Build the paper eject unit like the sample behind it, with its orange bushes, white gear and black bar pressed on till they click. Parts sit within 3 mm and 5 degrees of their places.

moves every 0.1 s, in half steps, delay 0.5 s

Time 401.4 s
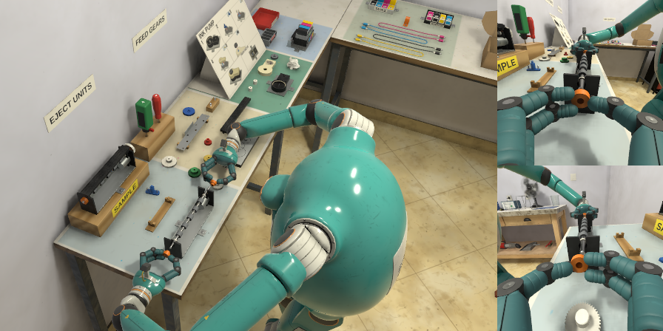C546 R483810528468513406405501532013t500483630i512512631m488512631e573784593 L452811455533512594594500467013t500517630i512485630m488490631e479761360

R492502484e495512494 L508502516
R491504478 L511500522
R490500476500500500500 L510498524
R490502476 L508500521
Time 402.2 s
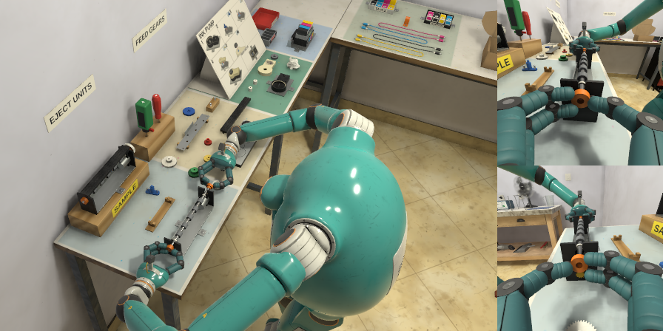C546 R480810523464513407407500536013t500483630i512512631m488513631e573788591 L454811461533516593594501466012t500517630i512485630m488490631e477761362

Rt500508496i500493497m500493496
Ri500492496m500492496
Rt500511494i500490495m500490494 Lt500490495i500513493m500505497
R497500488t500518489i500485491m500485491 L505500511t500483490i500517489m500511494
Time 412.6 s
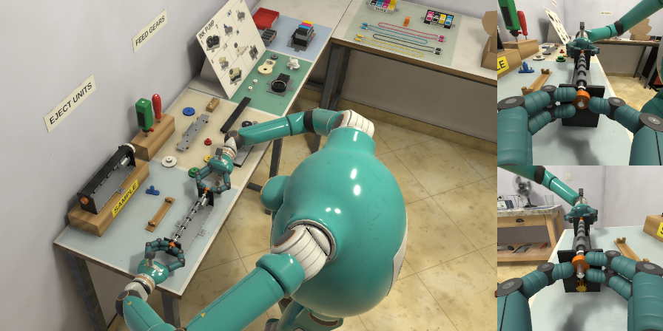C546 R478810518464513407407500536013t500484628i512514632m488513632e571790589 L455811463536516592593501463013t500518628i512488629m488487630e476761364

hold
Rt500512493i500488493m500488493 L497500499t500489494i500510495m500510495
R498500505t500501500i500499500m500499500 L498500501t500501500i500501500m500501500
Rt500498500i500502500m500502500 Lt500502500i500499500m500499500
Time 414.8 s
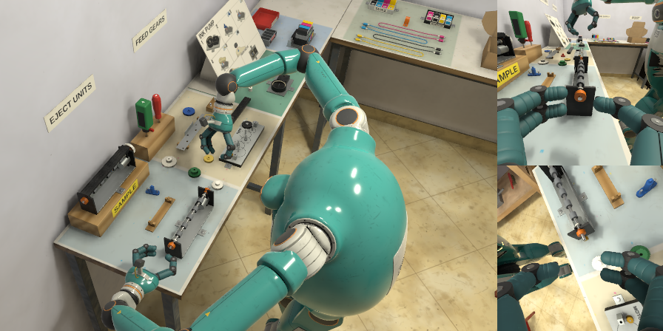C546 R485787535491589455434529570048t500467630i512532631m488532631e556734600 L450801450537516592593501463030t500524629i512477631m488477631e478754359

R501544502527512491500 L497476488
R501524502512506497500
L499496498
R500502500500500500500
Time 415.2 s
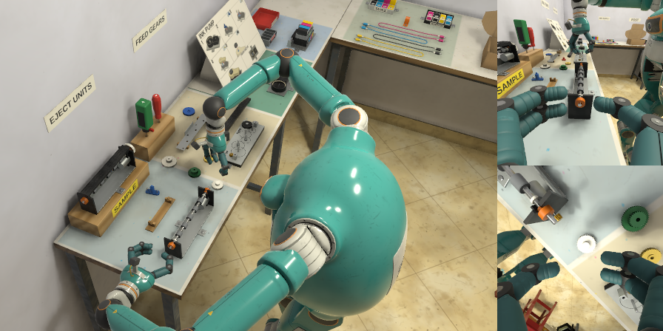C546 R486803537507599492454510588048t500467630i512532631m488532631e539733592 L448793447537516592593501463030t500524629i512477631m488477631e480749357

hold
hold
hold
hold
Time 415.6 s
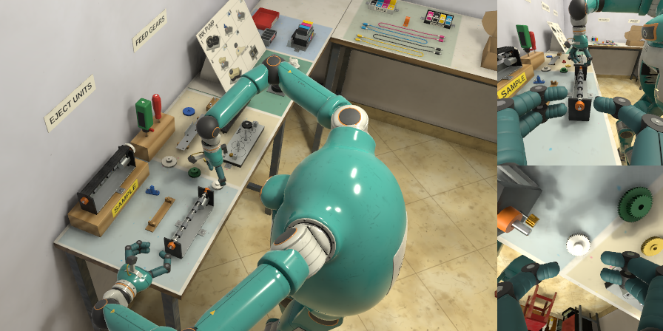C546 R486811538514599508462498593048t500467630i512532631m488532631e529735584 L448789445537516592593501463030t500524629i512477631m488477631e481746355

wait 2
R501530497
R501560497e490528494
R499562498 L500502500
R499546498
R500526500
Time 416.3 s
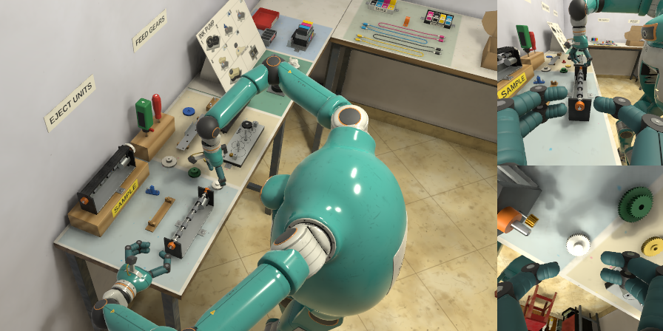C546 R486811538514599508462498593048t500467630i512532631m488532631e529735584 L448789445537516592593501463030t500524629i512477631m488477631e481746355

hold
hold
hold
Rt500504500i500496500m500495500
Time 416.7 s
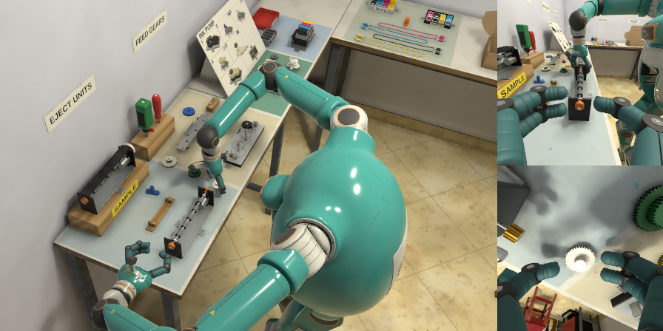C546 R486822537514599508462498593048t500467630i512532631m488532631e527740583 L448790445537516592593501463030t500524629i512477631m488477631e481746355

hold
Ri500495500m500495500
Rt500506500i500495500m500495500
Ri500495500m500495500
Ri500495500m500495500
Rt500498499i500499499m500499499
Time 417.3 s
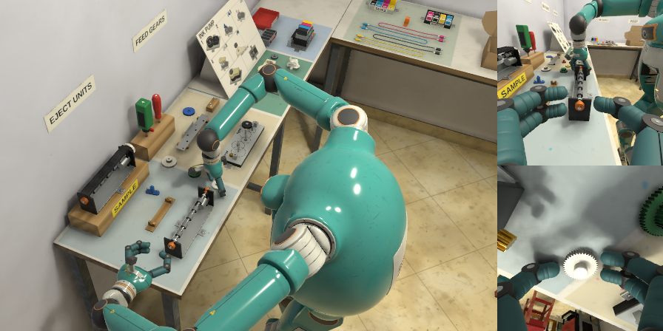C546 R486824537514599508462498593048t500467630i512531631m488532631e527742583 L448789445537516592593501463030t500524629i512477631m488477631e481746355

Rt500502497i500497498m500497498
Rt500507496i500494497m500494497
Rt500510496i500493497m500492497
hold
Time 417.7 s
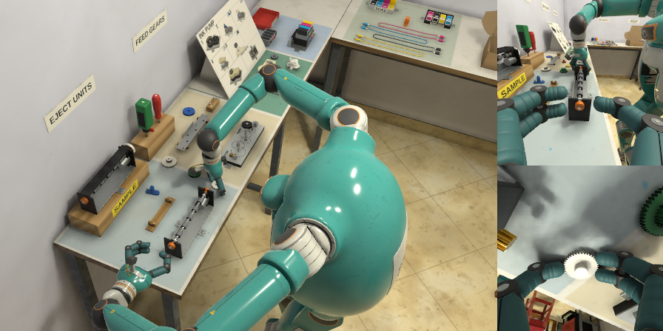C546 R486824537514599508462498593034t500474630i512525631m488525631e527742583 L448789445537516592593501463030t500524629i512477631m488477631e481746355

Rt500510496i500491497m500491497
hold
hold
R500482500t500510496
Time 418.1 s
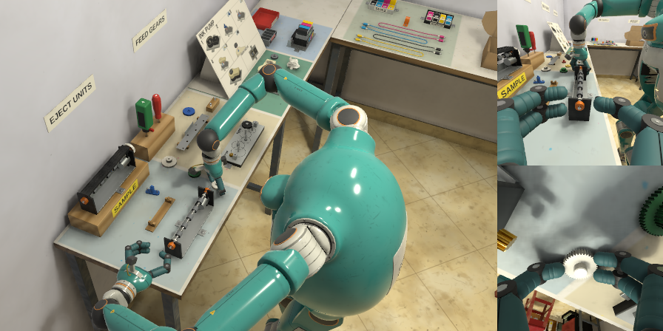C546 R486824537514599508462498593033t500474629i512523630m488523630e527742583 L448789445537516592593501463030t500524629i512477631m488477631e481746355

R500462500496498502500
R500450500480490510500
R501448502461482517500
R502448504451478524500
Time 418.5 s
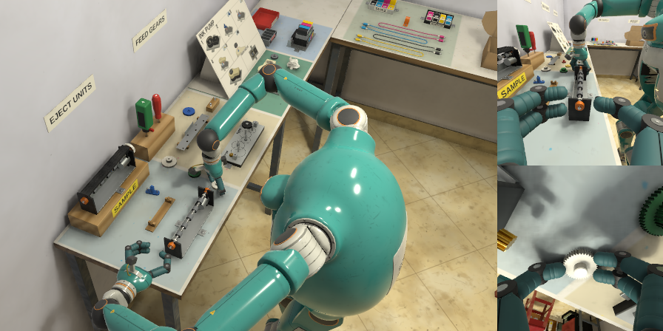C546 R486824537514599508462498593032t500475629i512523630m488523630e527742583 L448789445537516592593501463030t500524629i512477631m488477631e481746355

R502448504450474529500
R501450502449474532500
R500452500448476534500e590510539
R499454498450478538500
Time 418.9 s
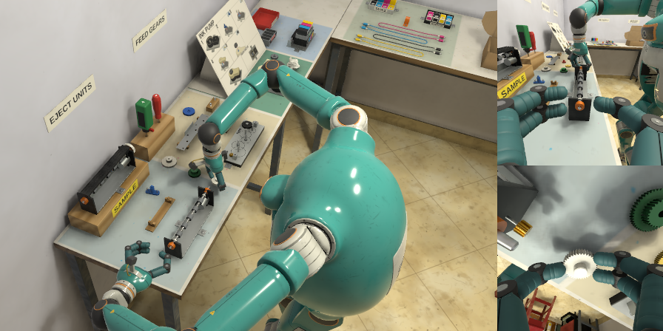C546 R486817537510599502459502591032t500474629i512523631m488523631e531739586 L447789445537515592593501463030t500524629i512477631m488477631e481746355

R498456496454480542500
R495472489455480544500
R491492482456482546500
R492522484457486548500
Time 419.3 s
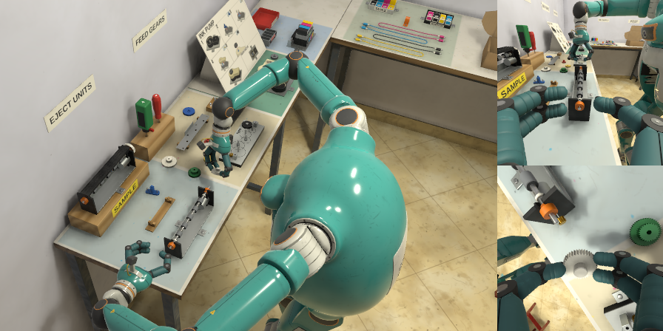C546 R486806537493594466440523577032t500475629i512523631m488523631e551739598 L448789445537515592593501463030t500524629i512477631m488477631e481746355

R496544487459488549500
R496556487460492551500
R494554483462496550500
R494546478475498535500e519618448
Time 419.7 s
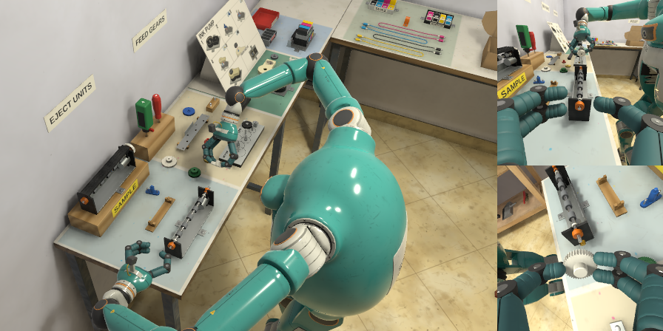C546 R485796534475570433421526556032t500475629i512523631m488523631e567745603 L448789445537515592593501463030t500524629i512477631m488477631e481746355

R492536475488500517500
R494520483
hold
hold
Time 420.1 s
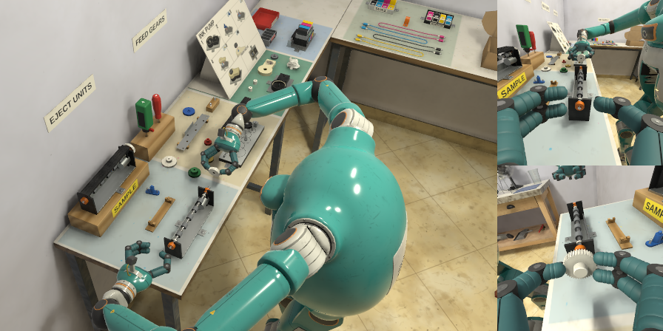C546 R483803531463533413410510542032t500475629i512523631m488523631e576770600 L448789445537516592593501463030t500524629i512477631m488477631e481746355

hold
hold
R496500493506502504500
R493500486512502507500
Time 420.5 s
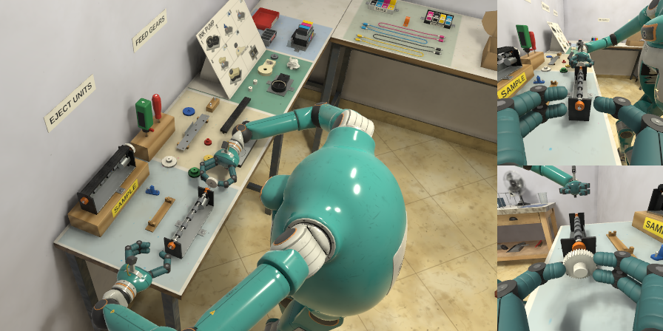C546 R482810527459516410409500542032t500475629i512523631m488523631e578787592 L448789445537516592593501463030t500524629i512477631m488477631e481746355

R494500487
R495500489
R496500487
R494498483
R493500481
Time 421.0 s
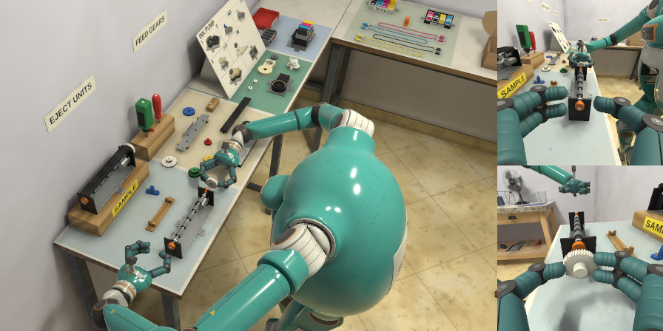C546 R481810526458517411409498542032t500475629i512523631m488523631e578786592 L448789445537516592593501463030t500524629i512477631m488477631e481746355

R494500483
hold
R498500496
R499500498t500510497i500490496
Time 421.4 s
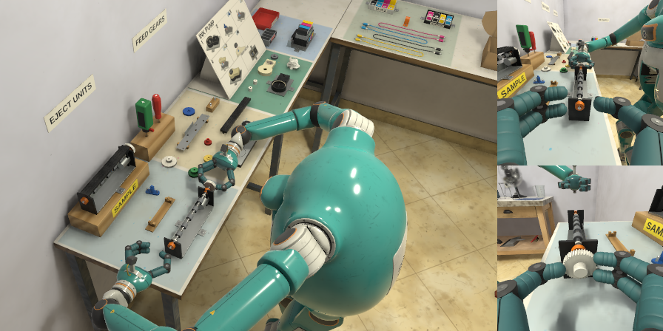C546 R480810523458519411409495542032t500475629i512523631m488523631e576786592 L448789445537516592593501463030t500524629i512477631m488477631e481746355

hold
R498500496t500512496i500488495m500489495
R495500489t500519491i500483491m500483492
R492500479t500521489i500481490m500481490
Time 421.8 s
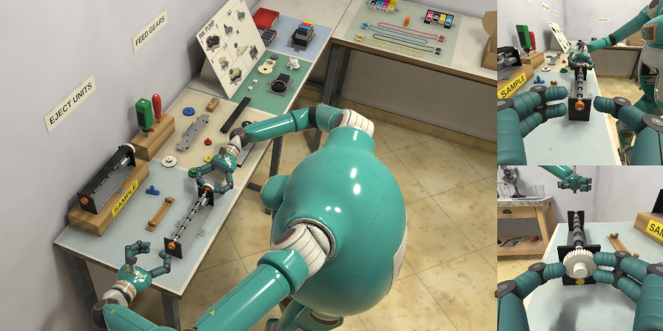C546 R479810520458520412409495542032t500475629i512523631m488523631e575787592 L448789445537516592593501463030t500524629i512477631m488477631e481746355

R488498470t500522489
R486498462t500522488i500481491m500481491
R487498464
hold
L496502493
hold
